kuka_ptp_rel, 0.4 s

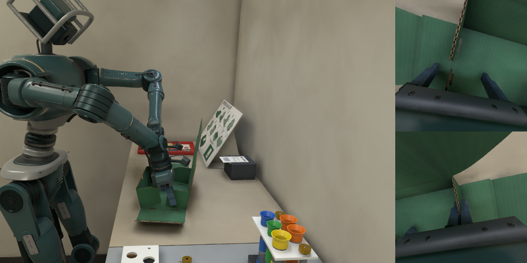R joints 92 30 -124 96 -112 51 -105, 508 -151 885, 30 0 -95, 4 -100 1, 4. L joints 91 14 -125 95 -107 55 -87, 451 51 867, 21 1 -98, 4 -100 0, 99. Torso joints 475. Base. Camera 618 -1209 1403, -3 97 -24, 100 5 5

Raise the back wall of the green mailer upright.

R: PTP_REL {A1 -1.97, A2 -1.79, A3 0.90, A4 -5.27, A5 7.32, A6 0.95, A7 -6.88}
R: GRIP(3.1)
L: PTP_REL {A1 0.03, A2 0.04, A3 0.00, A4 0.12, A5 -0.08, A6 0.01, A7 0.10}
L: GRIP(100.2)
